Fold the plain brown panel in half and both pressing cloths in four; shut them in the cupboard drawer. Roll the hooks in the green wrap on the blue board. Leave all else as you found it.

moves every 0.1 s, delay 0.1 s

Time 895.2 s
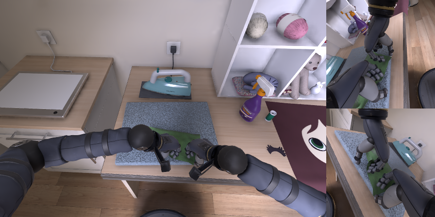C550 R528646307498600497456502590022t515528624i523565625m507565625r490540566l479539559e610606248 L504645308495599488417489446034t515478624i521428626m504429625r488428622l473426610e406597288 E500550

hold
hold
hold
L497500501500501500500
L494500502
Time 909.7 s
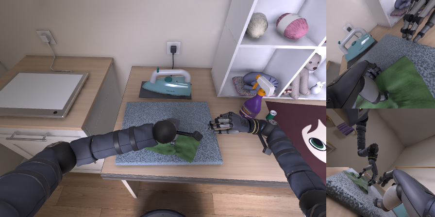C550 R553638337419556515443418497039t515520624i524574625m506574626r490540566l479539559e599611259 L510646332504600497479498402050t515485624i521419625m504420625r487420622l472422609e424604291 E500550

Lt499500500i501500500m500500501r500503500l500498500
Lt500495499i500502500m500501500r500505500l501500500
L500500500499500500500t500490499i500505500m500502500
Lt500487499i500506500m500503500
Li500506500r500502499l500501500
Lt500487498i500507499l500501500
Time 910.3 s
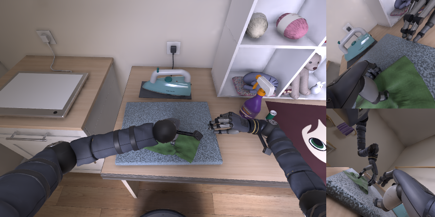C550 R553638337419556515443418497039t515520624i524574625m506574626r490540566l479539559e599611259 L511646332504600496479497402049t516484624i521420625m504421625r487421622l473422609e424604291 E500550

L500501500m500503499l500502500
hold
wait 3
L500499500
L500498500
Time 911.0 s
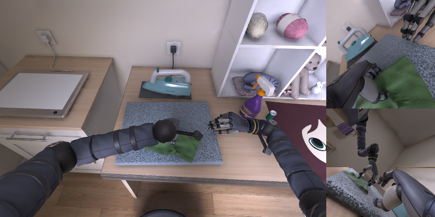C550 R553638337419556515443418497039t515520624i524574625m506574626r490540566l479539559e599612260 L511646332504600496479497402048t516483624i521420625m504422625r487421621l473424609e424604291 E500550

L500497500
L500496500
L500494501
L499493501
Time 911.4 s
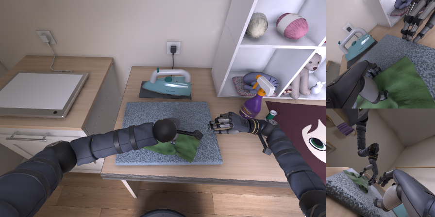C550 R553638337419556515443418497039t515520624i524574625m506574626r490540566l479539559e599611259 L511645332504600496479497402047t515483624i521420625m504421625r487422621l473424609e424603291 E500550

L499492501r500501500
L499492501
L500492502
L500493501
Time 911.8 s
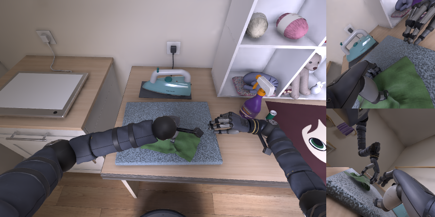C550 R553638337419556515443418497039t515520624i524574625m506574626r490540566l479539559e599611259 L510642332504600496479497402047t515483624i521420625m504421625r487423621l473424609e424602292 E500550

hold
L500498500
hold
hold
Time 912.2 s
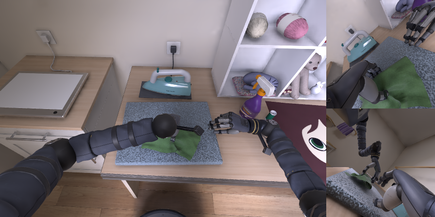C550 R553638337419556515443418497039t515520624i524574625m506574626r490540566l479539559e599611259 L510640333504600496479497402047t515483624i521420625m504421625r487423621l473424609e424602292 E500550

hold
L499496502502500500500
L499491504505500499500
L499489505506499499500
L499489505506499499500
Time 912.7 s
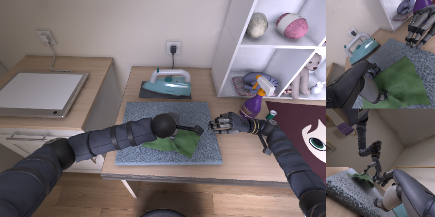C550 R553638337419556515443418497039t515520624i524574625m506574626r490540566l479539559e599611259 L510638334505600500479501402047t515483624i521420625m504421625r487423621l473424609e424601293 E500550

L499489505506499499500
L498489506506499498500
L498491506506499498500
L499492507506500499500
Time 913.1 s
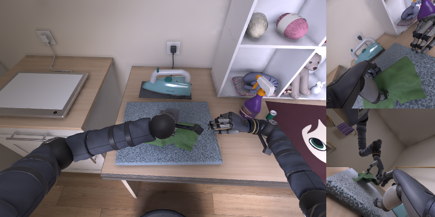C550 R553638337419556515443418497039t515520624i524574625m506574626r490540566l479539559e599611259 L510633337507599509481510402047t515483624i521420625m504421625r487423621l473424609e422601293 E500550

L499493507506500499500e498496503
L499493508506499499500
L499493508506499499500
L499493507506499499500
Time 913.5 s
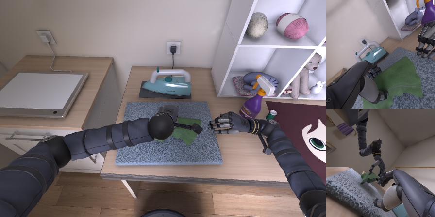C550 R553638337419556515443418497039t515520624i524574625m506574626r490540566l479539559e599611259 L509630340509598518482519403047t515483624i521420625m504421625r487423621l473424609e421600293 E500550

L499493507505500499500t501491499i500506500m500504500r500501500l500502500
L499494507505500499500t500495499i500504500m500504500l500503500
L499495508506500499500t499504502i500501501m500502501r500503500
Li500502501m500504501r500504500l500502500
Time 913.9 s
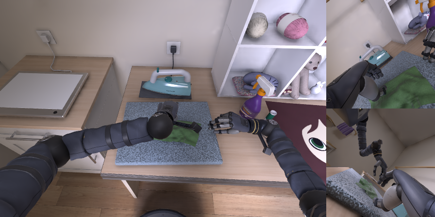C550 R553638337419556515443418497039t515520624i524574625m506574626r490540566l479539559e599611259 L509627344510596526483527405027t516470622i521429625m504427625r487424621l473427609e421599294 E500550

Li500499500m500499500r500506500
Lt500497500i500502500m500501500
R499497498499503498500 L496499499499500499500t501497500r500502500
R499493495497507496500 L490497497498501497500t500501500i500501500r500499500l500499500
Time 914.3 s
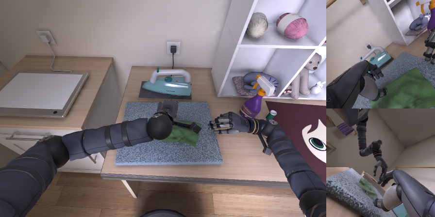C550 R553638337419556516443418497039t515520624i524574625m506574626r490540566l479539559e599611259 L509627345511595528483529406030t515473624i521429625m504428625r487430621l473428609e420599293 E500550

R498490492495509495500 L487496495498501497500t500505500i500499500r500498500l500498500
R498489491495510494500i500499500m500499500 L487495494498501497500t500504500i500499500m500501500r500499500l500499500
R498489492496510494500 L487495494498501496500t500505500i500497500m500499500r500497500l500497500
R499489493496509494500 L486496495497501496500t500502500i500499500m500499500r500499500l500499500
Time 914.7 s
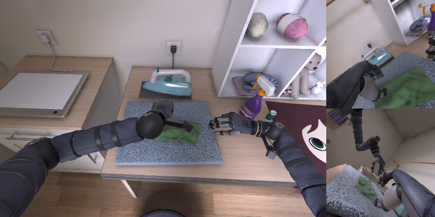C550 R553634334426564522436424510039t515520624i524574625m506574626r490540566l479539559e604611249 L504625343515596525483527405033t515477624i521429625m504429625r487429621l473427609e414599291 E500550

R498490492495509495500 L486497495497501496500t500504500i500497500m500497500r500497500l500497500
R497490492495510495500 L486496495498501497500
R493493493495511495500 L487498494498501497500t500502500
R489497495495513495500t500501500 L487500494498502496500
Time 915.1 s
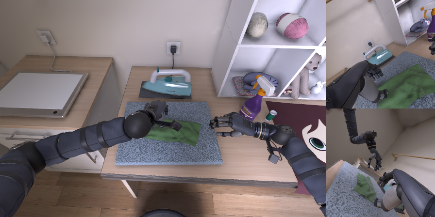C550 R551630331437573527433431527038t515520624i524573625m506573626r490540566l479539559e611607237 L498623340521595521483524405040t515481624i521426625m504426625r487425621l473423609e405598287 E500550

R486500496494514496500e511490484 L486502494499502496500e479495489
R485500496494514496500 L486503494499503496500
R486501496494514495500 L487503494499503496500
R486501496494514495500i500499500m500499500 L487503494499502496500
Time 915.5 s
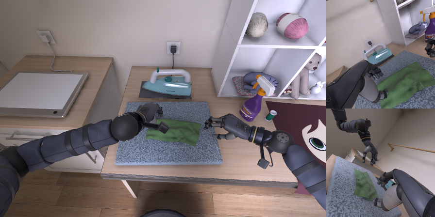C550 R546630329447578532435438544037t515521624i524573625m506573626r490540566l479539559e615603232 L493624337527594518481524405040t515481624i521426625m504426625r487425621l473423609e398596283 E500550

R487500497495513496500 L488502494500502497500
R489499498496511498500 L490502495500502498500
R491500497496509498500 L491501497499502498500
R488500497496509498500 L490502496499502497500
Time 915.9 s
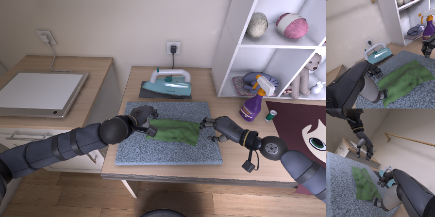C550 R542631328457583535441445560036t515521624i524572625m506573626r490540566l479539559e622594234 L488625335532593517479524405040t515481624i521426625m504426625r487425621l473423609e391595278 E500550

R485500497495511497500 L488502495499502496500
R486500497494514496500 L486503493499502496500
R487500498494516495500 L486502494500502497500
R487502499495516495500 L489503495500502497500
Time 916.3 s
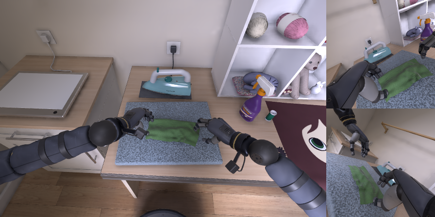C550 R536631327467588534451453573036t515521624i524572625m506572625r490540566l479539559e612606229 L483626333537592515477524406040t515481624i521426625m504426625r487425621l473423609e385592273 E500550

R486505500495515496500 L492503497499502498500
R486507501495515498500t500501500 L495503498
R485508501495515498500 L496503499500501499500
R485507501495515498500 L496503498500501499500
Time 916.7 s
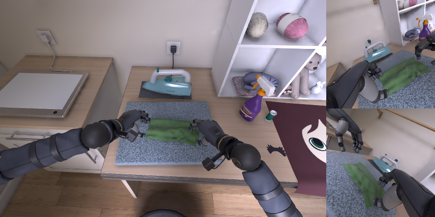C550 R530634327479592533469462587036t515521624i524572625m506572625r490540566l479539559e584624223 L480627331540591513476524406040t515481624i521426625m504426625r487425621l473423609e380590269 E500550

R485507501495515497500 L495503498
R484507501495515497500i500499500m500499500e458510502 L496503498500501500500
R485507501495515498500e468507506 L496503499500501499500
R485507502495515498500e472505509 L496503499
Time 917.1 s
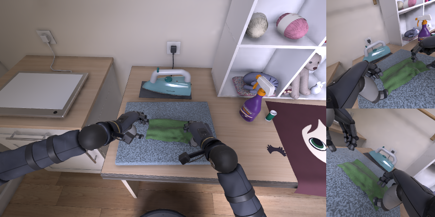C550 R524637327489595529489469595035t515521624i524572625m506572625r490540566l479539559e566629224 L478629331541590513474524406040t515481624i521426625m504426625r487425621l473423609e379589267 E500550

R485507501495515498500e474504511 L496502498500501499500
R485507501495515498500t500501500e476502513 L496502498
R485507501495515498500e478501515 L496503498499501499500
R488507501496511498500t500503500i500499500m500498500e486500514 L497503499
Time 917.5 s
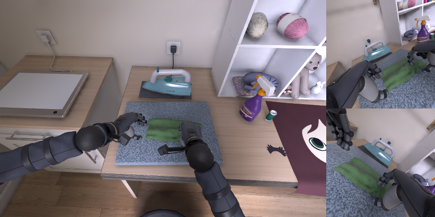C550 R518640327497597524507476597034t515522624i524571625m506572625r490540566l479539559e558630227 L477630330542590512474525407040t515481624i521426625m504426625r487425621l473423609e378588266 E500550

R495507501498505499500t500501500m500499500e498500510
R500507501t500503500i500499500m500498500e507500506
R501506501500500500500t499500500m500499500e511500505
R500506500t500503500i500499500m500498500e511499505
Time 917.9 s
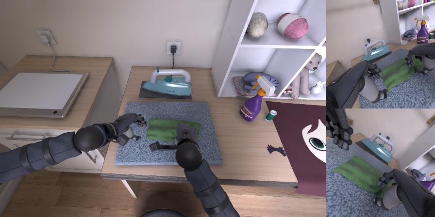C550 R516643328500598522514478597030t515524624i523570625m506570625r490540566l479539559e557630232 L476630330542590511474524407040t515481624i521426625m504426625r487425621l473423609e377587265 E500550

R500507500t499500500m500499500e511499505
R500506500m500501500e508500504
Rt500499500m500501500e504500502
hold
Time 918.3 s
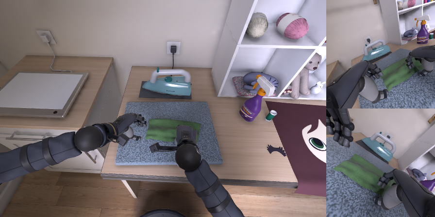C550 R516645328500598522514478597029t515525624i523570625m506569625r490540566l479539559e560630233 L476630330542590511474524407040t515481624i521426625m504426625r487425621l473423609e377587265 E500550

hold
hold
R501502501t501500500i500499500m500499500e505500502
R502502501502500500500t500501500i500498500m500498500e510499503
R503502501t500504499m500498499r500501500e512499503
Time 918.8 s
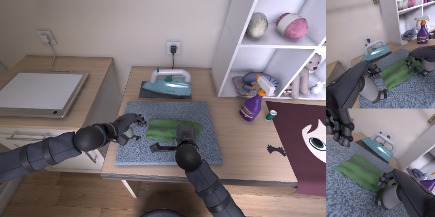C550 R516645328500598522514478597029t515525624i523569625m506569625r490540566l479539559e563630235 L476630330542590511474524407040t515481624i521426625m504426625r487425621l473423609e377587265 E500550

R503503502502500499500t500509498i500497499m500496498r500500498l500501498e512498504
R502502502503500499500t500513497i499495499m500494498r500500497l501500497e512498504
R501501502504500499500t500507498i500497499m500497499r500500497l501501497e511498503
R500500502505500500500t501507498i500496499m500496499r500500497l501501498e508499500
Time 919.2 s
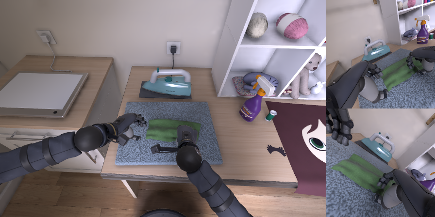C550 R517646328500597525514475596017t516533622i523566625m506565624r490540564l479539558e566629236 L476630330542590511474524407040t515481624i521426625m504426625r487425621l473423609e377587265 E500550

R500500502505500500500t501505499i500496499m500497499r500500497l500500498
R500500501504500499500r500500497l500500498
R501500501504500499500t500503500m500498500r500500497l500500498
R500500501504500500500t500503500i500498500m500498500r500500497l500501498
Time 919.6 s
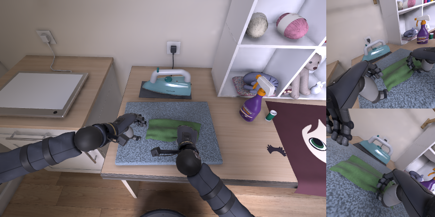C550 R517645329501595532514469594005t516540621i523561623m506561623r490540561l479540555e568629235 L476630330542590511474524407040t515481624i521426625m504426625r487425621l473423609e377587265 E500550

R500500502504500500500i500498500m500498500r500501497l500501498
R500500502504500499500t500502499i500497500m500497500l500501498
R500500501504500499500t500502499
Rt500502500i500498500m500497500r499501499l500501499
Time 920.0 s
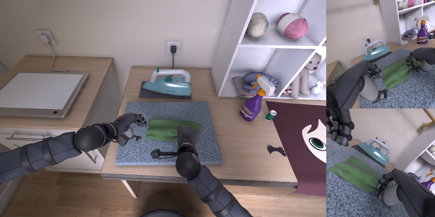C550 R517645330502593537513463592000t517543621i523558623m506558623r491541557l479541552e569629234 L476630330542590511474524407040t515481624i521426625m504426625r487425621l473423609e377587265 E500550

R500500500
Ri500499500r499502499
Rt499499501m500500501
Rt499497502i500500501m500501501
R500500499498500500500t499495502i500502501m500502501r500499502l501499501
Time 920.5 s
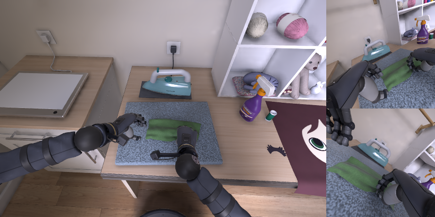C550 R517645331502592539513461591000t516544621i523557624m506556623r490543556l478542551e569629233 L476630330542590511474524407040t515481624i521426625m504426625r487425621l473423609e377587265 E500550

R500500497496500501500t499491502i500505501m500505501r500498506l501499503
R499500497495500501500t499488502i501506501m500507501l501498507
R499500496494500501500
R499500496494500501500t500490501i500504500m500505500r500500502l500499504
